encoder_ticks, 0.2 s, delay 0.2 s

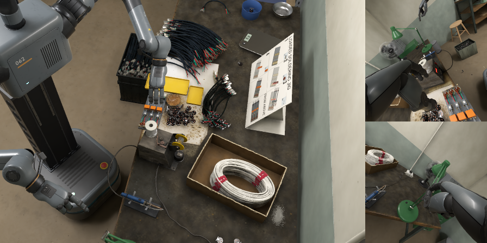R joints -6 64 -16 131 25 -49 41, 528 -266 1045, 26 5 -96, 94 20 27, 0, tips 35 77 94, 30 110 120, 6 40 64, -13 37 60. L joints -40 80 11 129 99 -36 -44, 375 328 956, 6 -8 -99, -61 79 -10, 64, tips 17 -8 123, 27 -87 125, 6 -89 125, -17 -91 121. Torso joints 768. Base. Camera 1079 -409 2322, -32 44 -84, 76 64 4
1984,2772,1872,3542,2337,1495,2513,0,35,77,94,30,110,120,6,40,64,-13,37,60,1594,2963,2171,3521,3177,1640,1543,64,17,-8,123,27,-87,125,6,-89,125,-17,-91,121,768,0,0,2048

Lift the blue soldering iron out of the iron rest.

1984,2772,1872,3542,2337,1495,2513,0,35,77,95,30,110,120,6,41,65,-13,37,60,1893,2970,1961,3514,3159,1620,1618,43,17,-17,123,26,-75,125,6,-77,125,-15,-75,121,768,0,0,2048
